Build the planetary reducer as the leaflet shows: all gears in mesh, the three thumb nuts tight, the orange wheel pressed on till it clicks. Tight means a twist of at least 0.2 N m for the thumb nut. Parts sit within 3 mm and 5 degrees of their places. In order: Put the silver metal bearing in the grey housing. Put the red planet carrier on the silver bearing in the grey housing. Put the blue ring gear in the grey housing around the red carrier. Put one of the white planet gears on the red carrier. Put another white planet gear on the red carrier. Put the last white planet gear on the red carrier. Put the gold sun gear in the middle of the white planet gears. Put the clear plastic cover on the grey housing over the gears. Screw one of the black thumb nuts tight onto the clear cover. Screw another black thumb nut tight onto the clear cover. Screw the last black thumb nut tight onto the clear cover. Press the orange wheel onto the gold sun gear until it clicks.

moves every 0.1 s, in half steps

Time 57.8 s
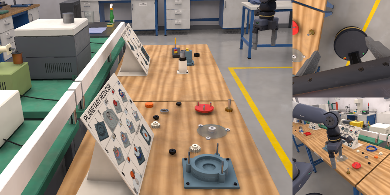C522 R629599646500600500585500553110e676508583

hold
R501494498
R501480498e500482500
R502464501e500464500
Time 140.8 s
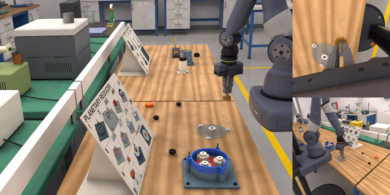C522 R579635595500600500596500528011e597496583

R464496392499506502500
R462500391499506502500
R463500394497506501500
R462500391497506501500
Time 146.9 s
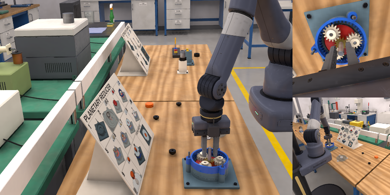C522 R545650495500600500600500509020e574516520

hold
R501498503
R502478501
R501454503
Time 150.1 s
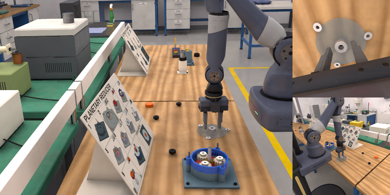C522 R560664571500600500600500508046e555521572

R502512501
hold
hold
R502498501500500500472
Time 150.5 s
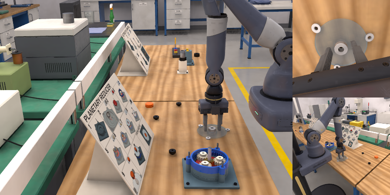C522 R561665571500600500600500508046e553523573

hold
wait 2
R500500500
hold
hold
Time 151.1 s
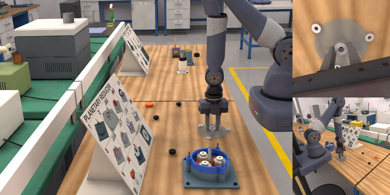C522 R561665571500600500600500508029e553523573

hold
hold
R500470500500494500500
R500440496500488500500
R499416478500480500500
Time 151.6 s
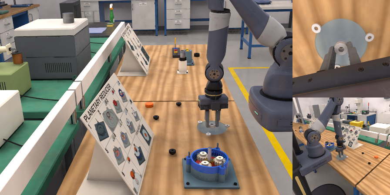C522 R560661571500600500599500511029e559516571

R493406461500474500500
R489414437498470499500
R485432416498470499500
R481452403500470500500
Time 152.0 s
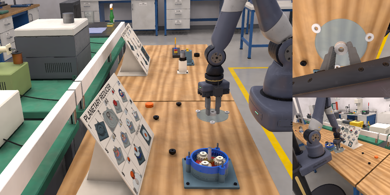C522 R558643561500600500595500531029e578501559

R480468397498470499500
R478482393498470499500
R480492390498470499500
R481498388498470499500
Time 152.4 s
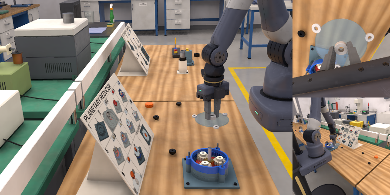C522 R553636535500600501584499554029e583500546

R478500389497472501500
R479500392497472501500
R479500394498470499500
R479500399498472499500
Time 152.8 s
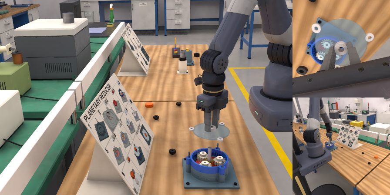C522 R549636511500600501570499571029e582504534

R481504407497474501500
R488512435497480501500
R494516464500488500500
R497512486500494500500
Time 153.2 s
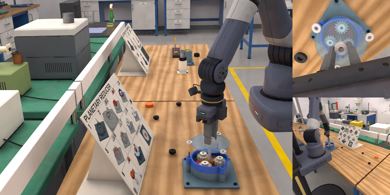C522 R545638496500600500558500581029e580508525

R499504497
hold
hold
hold
R502502504
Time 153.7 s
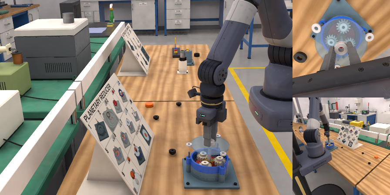C522 R545639496500600500558500582029e579509524

R502504504
R501506503
R502506501
R502504501
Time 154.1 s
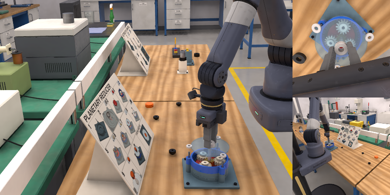C522 R545641496500600500558500582029e579510524

R501502503
R501502503
R501504503
R502508501
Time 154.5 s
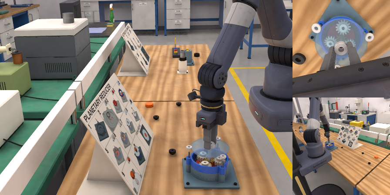C522 R545642496500600500558500582029e578510523

R502510501
R501510503
R501508503
R501508503
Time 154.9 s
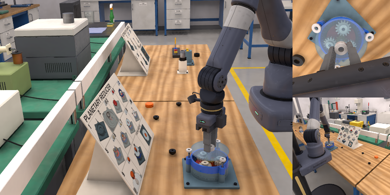C522 R545644496500600500558500582029e577512522

R502510501
R502510501
R502508501
R501508503
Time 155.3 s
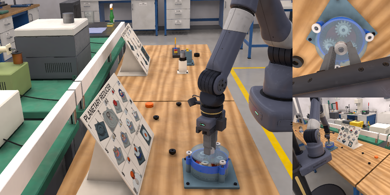C522 R545647496500600500558500582029e576513521

R501510503
R502510501
R500510500
R499510502
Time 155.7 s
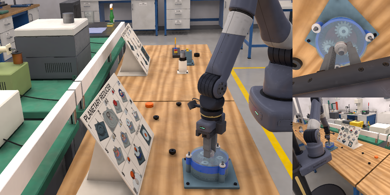C522 R545650496500600500558500582029e574515520

R501508503
R502498501
hold
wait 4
R501498503500500500514
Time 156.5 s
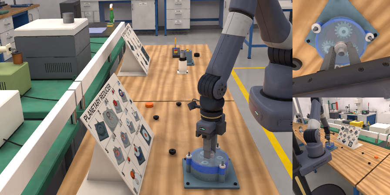C522 R545650496500600500558500582029e574516520

R501498503499500502509
hold
hold
hold
R502484501
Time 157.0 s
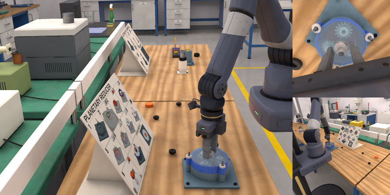C522 R545649496499600500558500582038e574515520

R502458501
R499442521
R496440549500496500504
R493458578498494499500
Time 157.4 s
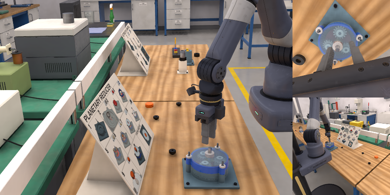C522 R545639501499600500557501582039e579508527

R492482595501494498500
R490498606501494498500
R489500608500494500500
R491500609502494501500
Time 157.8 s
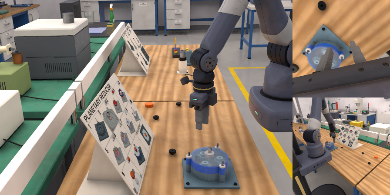C522 R542637525500600499552501585042e578504540

R492500607502492501500
R490500606500492500500
R490500606500494500500
R491500609502494501500
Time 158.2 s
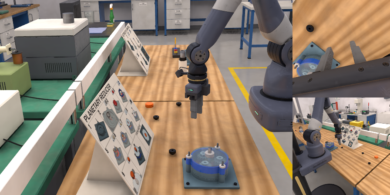C522 R541637548500600499548501588042e576503553

R489500608502494501500
R490498606502492501500
R490498606502492501500
R490500606502494501500
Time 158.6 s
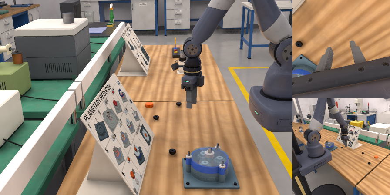C522 R538637571500600499543501590042e576503566

R490500606503494499500
R489500608503494499500
R489500608502494501500
R490500606502492501500
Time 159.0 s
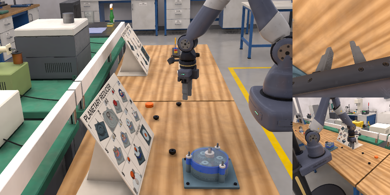C522 R536637595500600499539501592042e575505578

R490500606502492501500
R489500608500494500500
R490500606501494498500
R491502604503494499500
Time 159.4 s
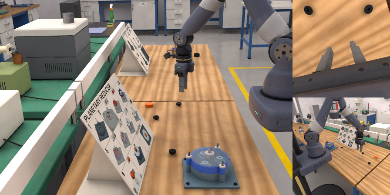C522 R534637618500600499534501594042e575509591

R490504606502494501500
R492516600502492501500
R493534594502492501500
R494554573500494500500
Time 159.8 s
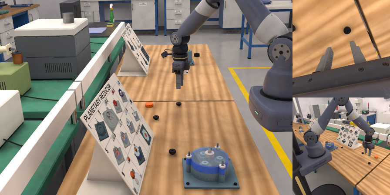C522 R532643639500600499528501596042e573517603

R497570547500496500500
R499568525502496501500
R499552509502496501500
R500530500
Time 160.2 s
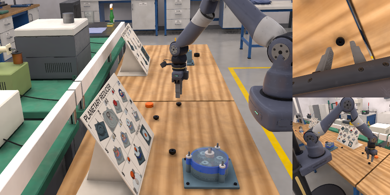C522 R531655644500600499526501597042e568528612

hold
hold
hold
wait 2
R502498497
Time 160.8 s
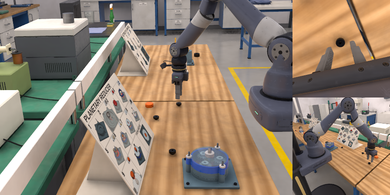C522 R531657644500600499526501597042e567529612

hold
hold
R501504498
R502524497
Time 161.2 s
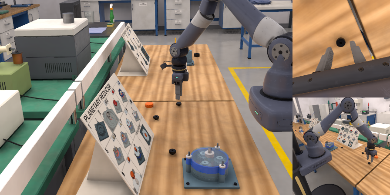C522 R531657644500600499525501597042e567529612

R500542496503500499500
R500544496
R501534498
R503518499
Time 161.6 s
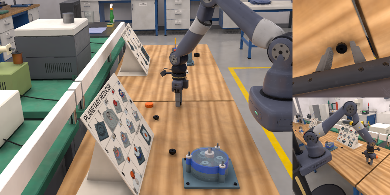C522 R531666643500600500525500597042e564535614

hold
hold
R500498500500500500472
hold
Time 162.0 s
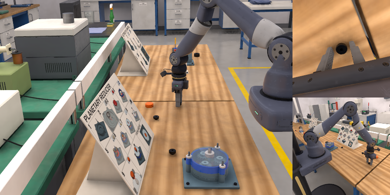C522 R531666643500600500525500597035e564536614

hold
R503500499
hold
hold
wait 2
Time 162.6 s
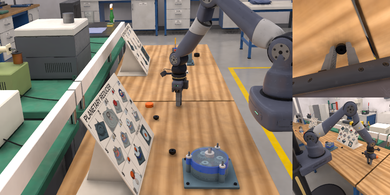C522 R531666643500600500525500597025e564536614

R502472497500488500500
R501440494500474500500
R499414478500454500500
R500408458500438500500
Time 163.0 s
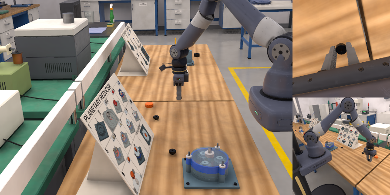C522 R531655641500600500505500600025e567527610

R500416434500432500500
R501432417498432499500
R499452404498432499500
R499468397498432499500
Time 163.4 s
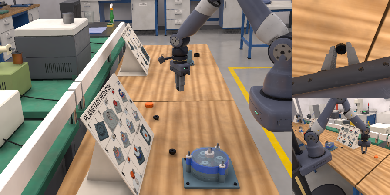C522 R531640624500600500454500589025e572513596

R499482392500432500500
R498490390500432500500
R498494390498430499500
R498498390497430501500
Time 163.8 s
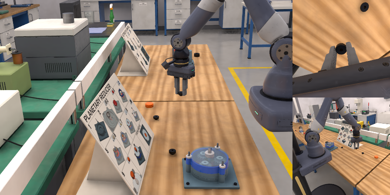C522 R531637600501600501415500553025e572508582

R498500390497432501500
R500500388500432500500
R500500391500432500500
R500498391497432501500
